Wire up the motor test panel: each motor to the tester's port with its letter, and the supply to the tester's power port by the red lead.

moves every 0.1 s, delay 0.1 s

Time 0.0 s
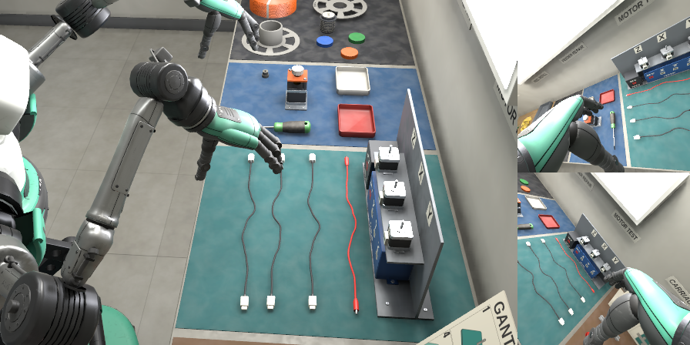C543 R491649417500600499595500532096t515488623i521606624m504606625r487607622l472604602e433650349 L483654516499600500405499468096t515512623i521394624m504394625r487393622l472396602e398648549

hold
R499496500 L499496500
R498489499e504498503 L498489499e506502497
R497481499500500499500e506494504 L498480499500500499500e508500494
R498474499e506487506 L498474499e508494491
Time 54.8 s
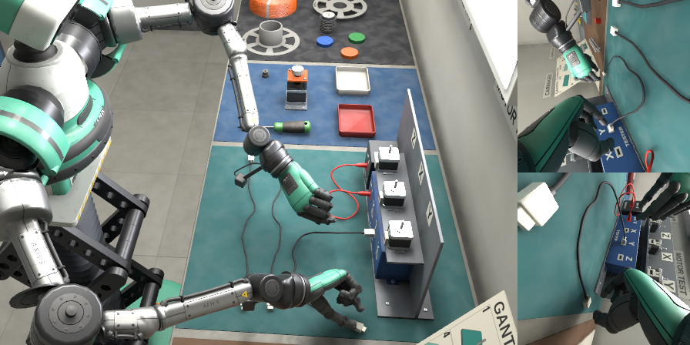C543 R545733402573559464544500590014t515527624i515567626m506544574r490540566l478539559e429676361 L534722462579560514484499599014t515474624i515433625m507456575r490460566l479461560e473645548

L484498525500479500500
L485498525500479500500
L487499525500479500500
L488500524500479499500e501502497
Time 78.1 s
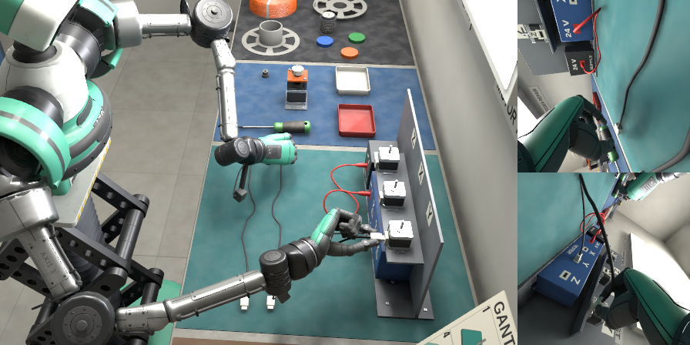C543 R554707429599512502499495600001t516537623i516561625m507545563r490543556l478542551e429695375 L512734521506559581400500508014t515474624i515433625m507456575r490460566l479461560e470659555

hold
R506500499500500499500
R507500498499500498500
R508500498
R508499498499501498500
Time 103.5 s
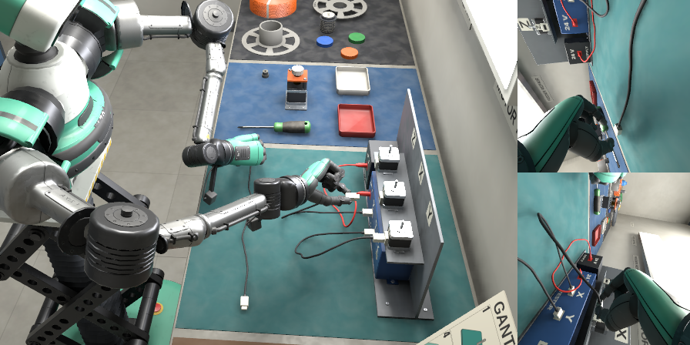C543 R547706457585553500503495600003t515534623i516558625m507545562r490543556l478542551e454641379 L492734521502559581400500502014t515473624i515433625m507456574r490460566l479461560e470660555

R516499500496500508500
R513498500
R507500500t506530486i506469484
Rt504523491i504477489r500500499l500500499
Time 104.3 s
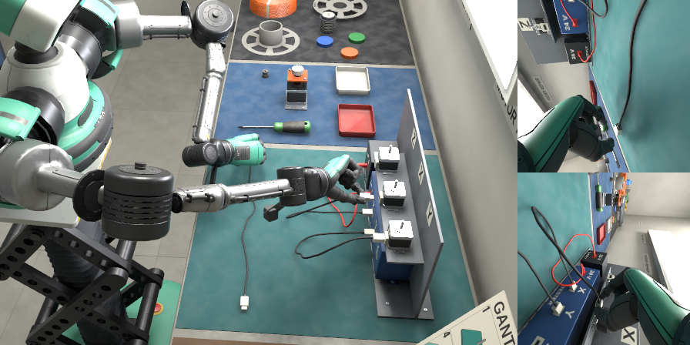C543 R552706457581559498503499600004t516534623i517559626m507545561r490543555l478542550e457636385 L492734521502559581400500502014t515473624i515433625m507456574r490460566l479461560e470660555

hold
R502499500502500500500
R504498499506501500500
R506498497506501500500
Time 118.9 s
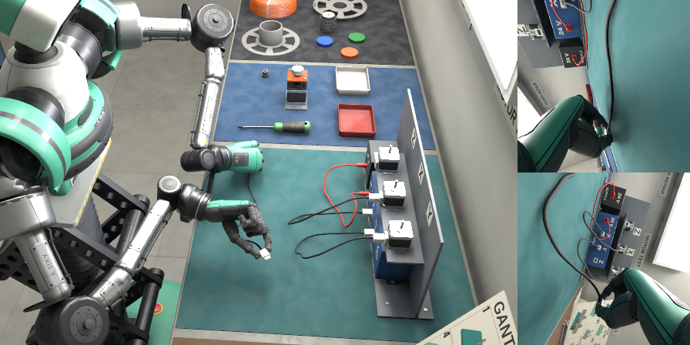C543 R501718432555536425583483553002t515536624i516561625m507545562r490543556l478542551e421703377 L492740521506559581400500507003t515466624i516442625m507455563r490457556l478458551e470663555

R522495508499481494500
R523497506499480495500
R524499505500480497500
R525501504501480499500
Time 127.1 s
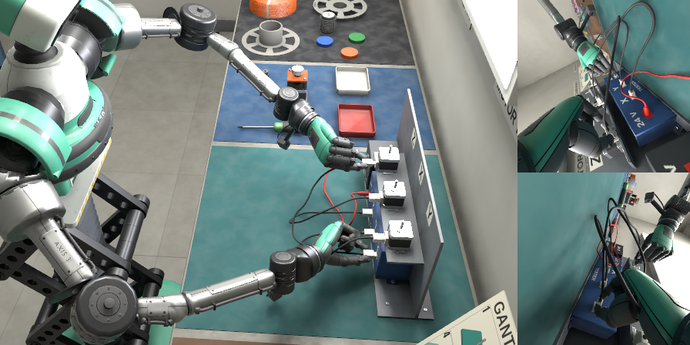C543 R554728436593538503500493600003t516535624i516562625m507545562r490543556l478542551e438687374 L556707483596524486515499599005t516468624i516441625m507455563r490457556l478458551e458673572

Rt499508498 Ll500500501
L502498500r500501500
hold
R502500500m499500501 Lt500493498
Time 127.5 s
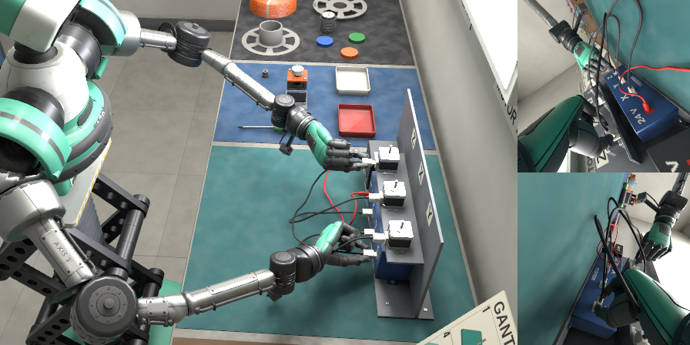C543 R554728436593537503500493600003t516536624i515562626m507545563r490543557l478542552e438687374 L556707483598514486515499599005t516467624i516441626m507455563r490457557l478458551e454683571

Rt500511496i502488496m499500502r500499501l501499501 Lt500490497i502511496m500500501r500500501
Rt501523491i504476491 Lt502478491i504523490m500501502r500500502l501501501
R502500499499500500500t504535482i507465481e500502502 Lt504465483i507534481r500500501
R502500499495497501500t504538480i508462479m500500499r500500499e504494500 L502501500499501499500t504462480i507537478m499500500r500500499l501500500
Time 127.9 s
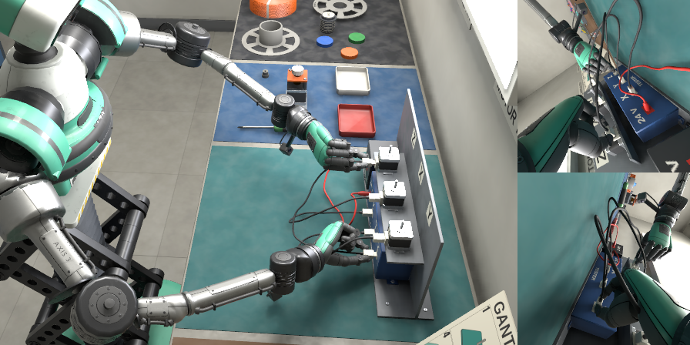C543 R554728436593537503500493600002t516536624i515562625m506544564r490542558l478541552e438687375 L556707483598514486515499599003t516467624i516441625m507455564r490458557l478459552e454683571

R503499498491494501500r500501499l500501499 L502501501499503498500t504463481m500499498l500499499
R503499498491494501500 L503502502m500499498
R504500498492496501500r500501499 L504501501500501499500r500499499
R505500498494497501500m500501499l500500499 L505501501
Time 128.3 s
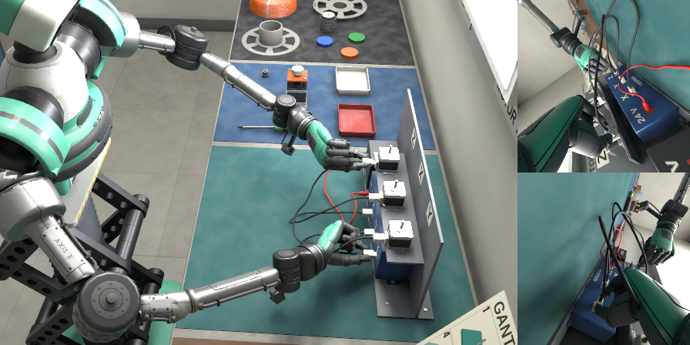C543 R554728436592539505494502600001t516537624i515561625m506544564r490543557l478542552e440684374 L556707483598512483517499599002t515465624i516441625m507455563r490458557l478458552e452685570

R506499498495498501500 L506501501
R506500498 L506501501500500500500
hold
hold
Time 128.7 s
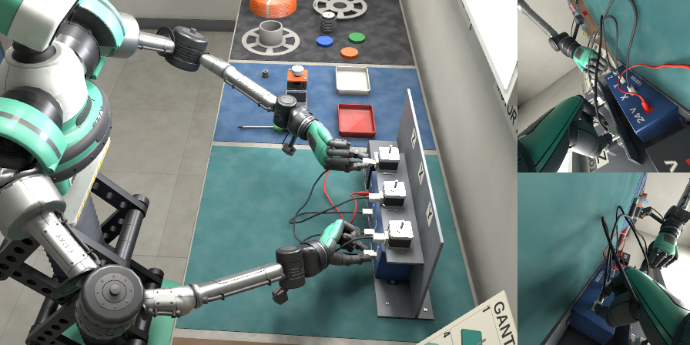C543 R554728436591540505490509599001t517537624i515561625m506545563r490543556l478542551e442680374 L556707484598512483518499598002t515465624i516441625m507455563r490457556l478458551e452685570

R505501499503502499500
R505501500504503499500
R507501499501502500500
R509500498497500500500
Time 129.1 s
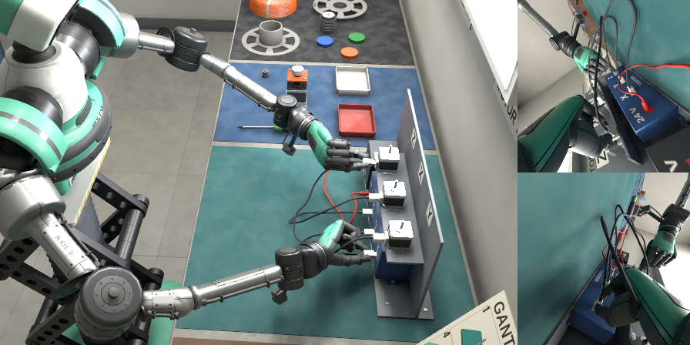C543 R554728436592540505492506600001t517537624i516561625m506545563r490543556l478542551e441682374 L556707484598511482518499598002t515465624i516441625m507455563r490457556l478458551e452686570

R510500498495499500500
R512500497495499500500
R512499497496499500500
hold
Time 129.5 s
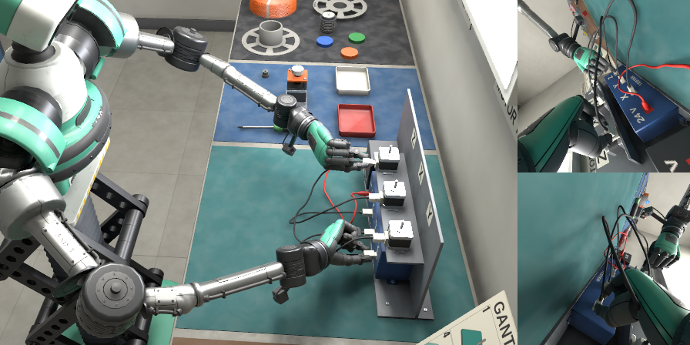C543 R554728436591540505490511599001t518537624i516561625m506545563r490543556l478542551e443680374 L556707484598511483518499598002t515465624i516441625m507455563r490457556l478458551e453686570

R509501498
hold
R509501498500502499500
R509502499502505498500
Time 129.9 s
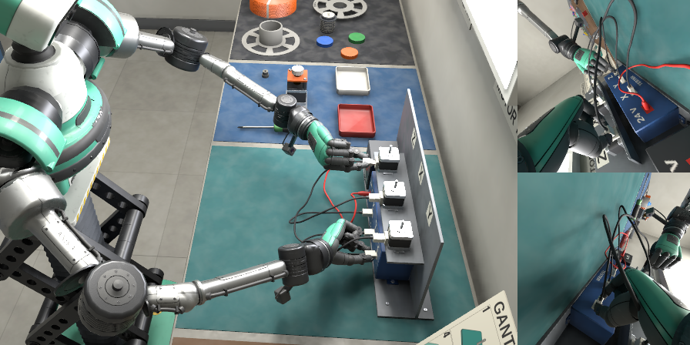C543 R555728436591541505489512599001t518538624i515561625m506545563r490543556l478542551e444679374 L556707484598511483518499598002t515465624i516441625m507455563r490457556l478458551e453686570

R509502500503507496500
R509502499
R509501499 Lt506464481
R509500498500501499500
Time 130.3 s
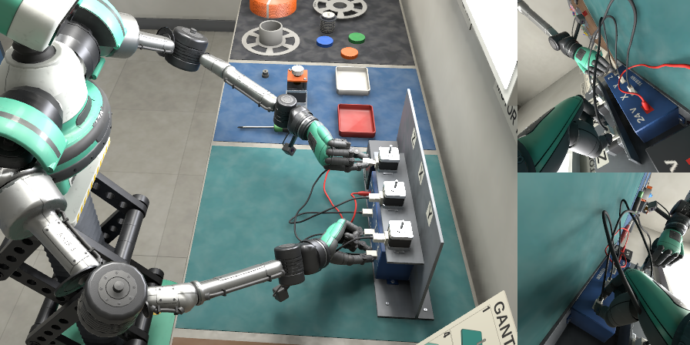C543 R556728436593538500496510599001t518538624i515561625m506545563r490543556l478542551e443680375 L556707484598511482518499598002t515465624i516441625m507455563r490457556l478458551e453685570

R510500498
hold
hold
L505501499497498500500
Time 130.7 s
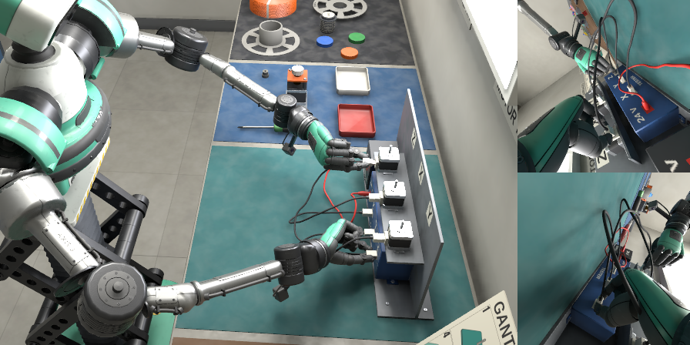C543 R556728436593537500496510599001t518538624i515561625m506545563r490543556l478542551e443680375 L556707484598511483518499598002t515465624i516441625m507455563r490457556l478458551e453685570

L505502499494497500500
L507503500495497501500
L509503501
L511502502
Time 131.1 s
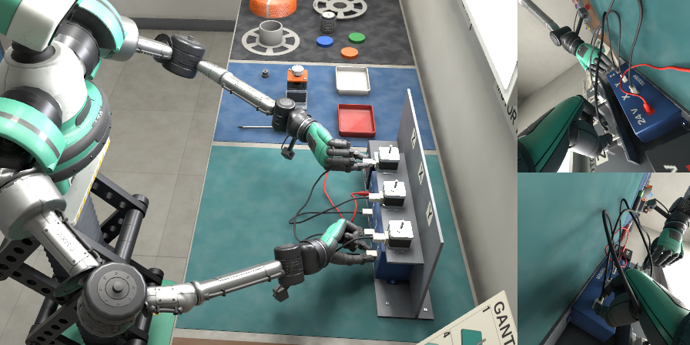C543 R556728436593537500496510599001t518538624i515561625m506545563r490543556l478542551e443680375 L557707483598511485515505599002t515465623i516441625m507455563r490457556l478458551e451690568

L512503502500500500500
R510501498500501500500
hold
hold
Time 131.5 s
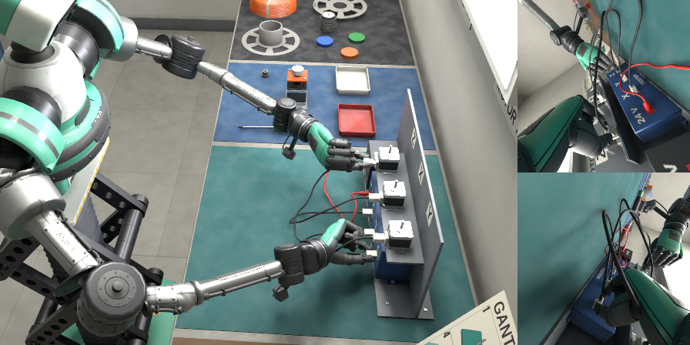C543 R556728436593537500496510599001t518538624i516561625m506545563r490543556l478542551e443680375 L557707484598510484516505599002t515465623i516441625m507455563r490457556l478458551e451690567

L512504501499498500500
L513504501499497499500
L514505502
L516504502
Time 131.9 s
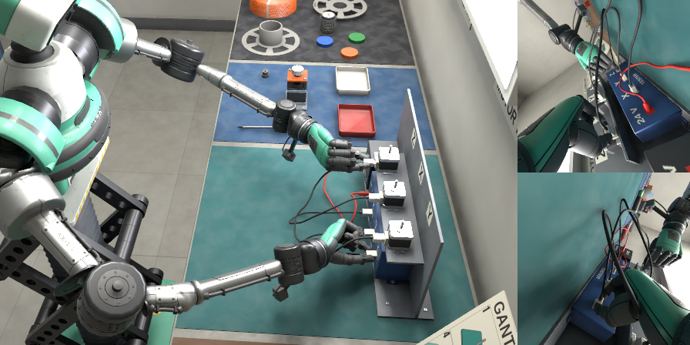C543 R556728436593537500496510599001t518538624i516561625m506545563r490543556l478542551e443680375 L557707483599509486514506599002t515465623i516441625m507455563r490457556l478458551e450692566

hold
hold
hold
hold
R507500498 L508503502
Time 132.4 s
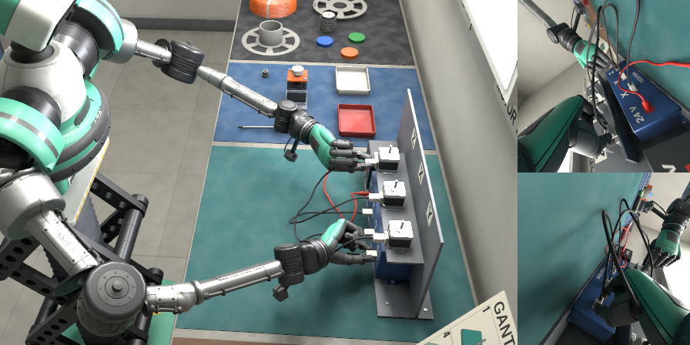C543 R556728436593537500496510599001t518538624i516561625m506545563r490543556l478542551e443680375 L558707483599509486514505599002t515464623i516440625m507455563r490457556l478458551e451692565

R503500499e501495497 L504502501500500500500
R501500500500500500500e500494495 L501501500
R498500500 L498500500
R498500500t503538479 L498500500
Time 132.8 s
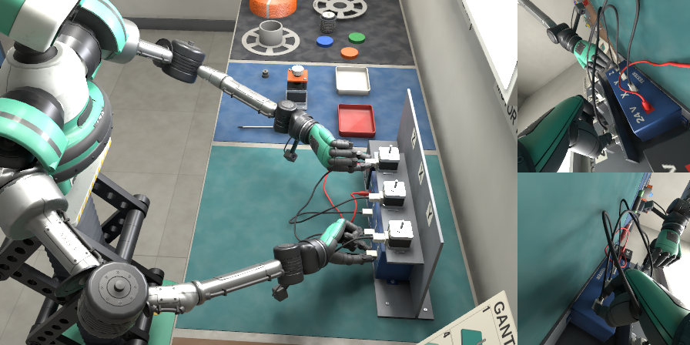C543 R555728436593537500496510599001t518537624i515561625m506545563r490543556l478542551e443678373 L558707483599509486514505599002t515464623i516440626m507455563r490457556l478458551e450692567

hold
hold
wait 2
Rt502529486i506470486 L498500500t504472487i506530485
R497500500t501511497i502489497 L497500500t501490497i501511497
